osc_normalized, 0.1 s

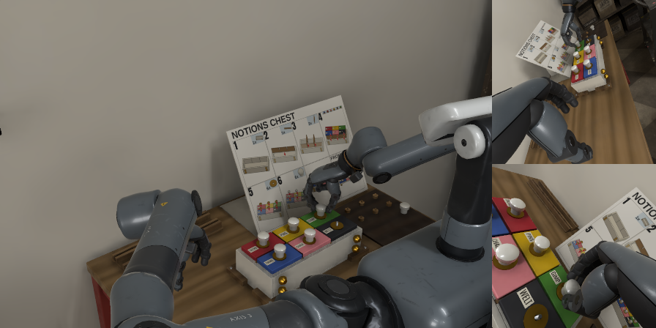R 569 -187 119, -1 -1 -100, 86 51 -1, 21, tips 17 28 123, 25 66 125, 6 65 125, -14 43 57. L 438 260 209, 1 0 -100, -52 85 0, 66, tips 17 -6 124, 27 -88 125, 6 -88 125, -13 -40 67. Base. Camera -333 623 936, 73 -47 -50, -54 -84 0

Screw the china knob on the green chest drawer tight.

[-0.001, 0.002, 0.000, 0.002, -0.007, -0.243, 0.87, 0.000, 0.000, 0.000, 0.000, 0.000, 0.000, 0.000, 0.000, 0.000, 0.000, 0.000, 0.000, 0.000, 0.000, 0.000, 0.000, 0.000, 0.000, -0.37, 0.000, 0.000, 0.000, 0.000, 0.000, 0.000, 0.000, 0.000, 0.000, 0.000, 0.000, 0.000, 0.000, 0.000, 0.000]
